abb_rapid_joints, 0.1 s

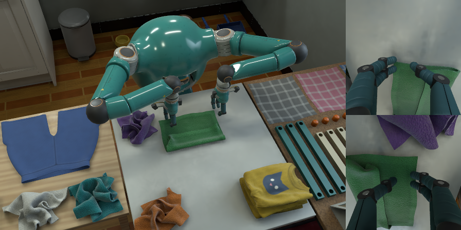R joints 121 60 -70 139 101 -90 -73, 330 -92 817, 0 -1 -100, -100 1 0, 27, tips 0 -22 145, 12 22 147, -12 22 147. L joints 133 73 -85 143 -76 79 97, 330 138 819, -1 0 -100, 100 0 -1, 28, tips 0 23 145, 12 -22 146, -12 -22 147. Torso joints 303. Base. Camera 1166 -357 1993, -58 19 -79, 29 96 2
T_ROB_R: MoveAbsJ [120.6,60.1,-69.7,139.0,100.7,-89.7,-73.1], vmax, fine, tool0;
T_ROB_R: g_MoveTo 27.4;
T_ROB_R: Set_thumb [0.0,-22.4,145.5];
T_ROB_R: Set_index [11.5,22.2,146.5];
T_ROB_R: Set_middle [-11.5,22.1,146.7];
T_ROB_L: MoveAbsJ [132.7,73.4,-85.3,143.3,-76.2,78.8,96.7], vmax, fine, tool0;
T_ROB_L: g_MoveTo 27.6;
T_ROB_L: Set_thumb [0.0,22.7,145.4];
T_ROB_L: Set_index [11.5,-22.2,146.4];
T_ROB_L: Set_middle [-11.5,-21.8,146.8];
Set_torso [303.1];
Set_base [0.0,0.0,0.0];

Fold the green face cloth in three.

T_ROB_R: MoveAbsJ [120.0,61.3,-69.6,140.4,100.6,-89.5,-73.0], vmax, fine, tool0;
T_ROB_R: g_MoveTo 20.4;
T_ROB_R: Set_thumb [0.0,-19.4,144.5];
T_ROB_R: Set_index [11.5,20.2,145.5];
T_ROB_R: Set_middle [-11.5,20.1,145.7];
T_ROB_L: MoveAbsJ [132.7,71.5,-85.3,143.1,-76.7,78.6,98.5], vmax, fine, tool0;
T_ROB_L: g_MoveTo 21.4;
T_ROB_L: Set_thumb [0.0,20.7,145.4];
T_ROB_L: Set_index [11.5,-20.2,146.4];
T_ROB_L: Set_middle [-11.5,-19.9,146.8];
